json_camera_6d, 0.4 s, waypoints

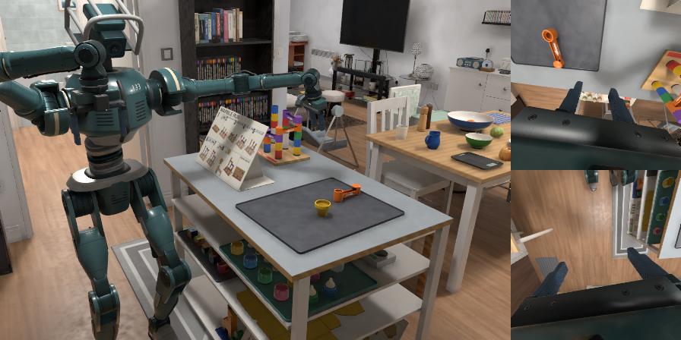R -403 -90 1140, -1 93 38, 78 -23 58, 110. L 261 -184 1809, 20 86 47, -43 -35 83, 48. Base. Camera 779, 1 -93 -38
{"right": {"position": [-0.403, -0.090, 1.140], "rotation": [-0.623, -0.300, 0.723, 0.782, -0.227, 0.580], "gripper": 0.110}, "left": {"position": [0.261, -0.184, 1.809], "rotation": [-0.877, 0.375, -0.300, -0.434, -0.355, 0.828], "gripper": 0.048}, "base": [0.000, 0.000, 0.000]}

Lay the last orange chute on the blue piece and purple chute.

{"right": {"position": [-0.404, -0.090, 1.141], "rotation": [-0.623, -0.299, 0.723, 0.782, -0.227, 0.580], "gripper": 0.110}, "left": {"position": [0.260, -0.184, 1.810], "rotation": [-0.877, 0.375, -0.300, -0.434, -0.354, 0.828], "gripper": 0.048}, "base": [0.096, -0.010, 0.003]}
